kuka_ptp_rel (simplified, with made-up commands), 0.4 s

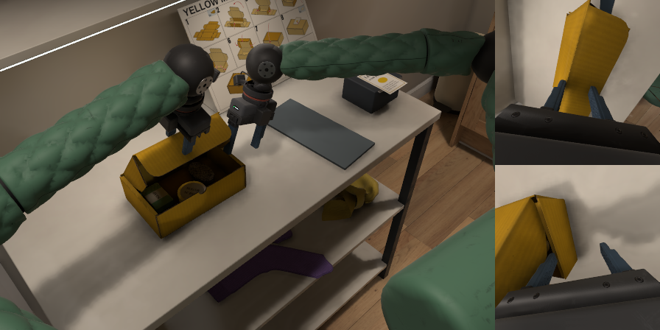R joints 106 46 -101 105 115 -71 47, 747 -122 72, -4 37 -93, 14 -92 -37, 82. L joints 110 34 -89 111 91 -94 -4, 716 47 197, 32 5 -94, -93 -15 -33, 44. Torso joints 441. Camera 2 328 841, 61 -38 -69, -55 -83 -3

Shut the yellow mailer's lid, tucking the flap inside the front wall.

R: PTP_REL {A1 0.40, A2 0.28, A3 0.17, A4 0.36, A5 0.13, A6 -0.24, A7 0.17}
R: GRIP(79.8)
L: PTP_REL {A1 -1.31, A2 0.79, A3 -1.96, A4 5.65, A5 -4.30, A6 2.06, A7 4.80}
L: GRIP(48.6)
